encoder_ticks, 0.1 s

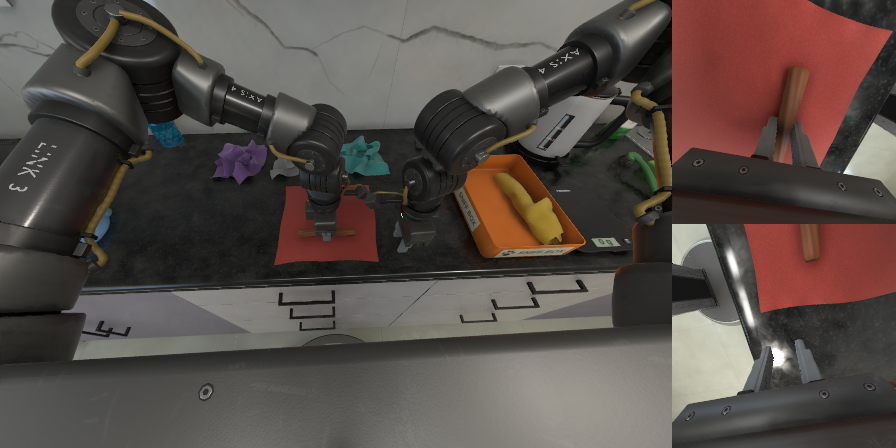R joints 114 22 -118 136 -61 2 108, 376 -171 57, 0 0 -100, 100 3 0, 31. L joints 105 -2 -114 105 -62 8 105, 433 3 16, 0 0 -100, -100 3 0, 20. Torso joints 684. Base. Head -3 56. Camera 121 -4 517, 56 -3 -83, -5 -100 0
3344,2297,704,3601,1348,2073,3277,31,3241,2021,747,3248,1341,2138,3244,20,684,0,0,2048,2013,2686

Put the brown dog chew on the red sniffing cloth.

3344,2297,704,3601,1348,2073,3277,31,3243,2018,746,3243,1337,2142,3242,35,684,0,0,2048,2013,2686
